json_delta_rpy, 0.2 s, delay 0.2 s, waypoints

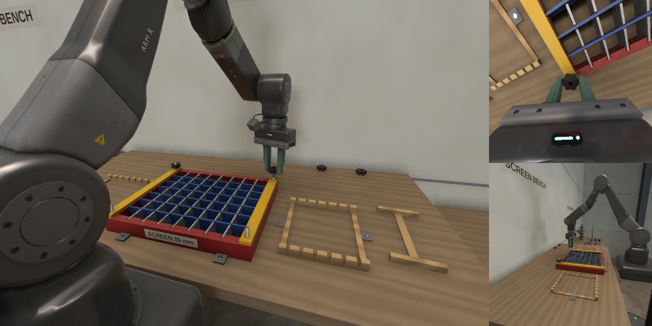R 568 -157 81, 0 0 -100, 36 93 0, 32. Base. Camera -61 -279 345, 88 30 -36, 31 -95 -2

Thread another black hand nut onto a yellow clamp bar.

{"arm": {"position": {"x": 0.0, "y": 0.0, "z": -12.8}, "grip": 0.20}, "base": {"forward": 0.0, "left": -0.2, "turn_left": 0.0}}
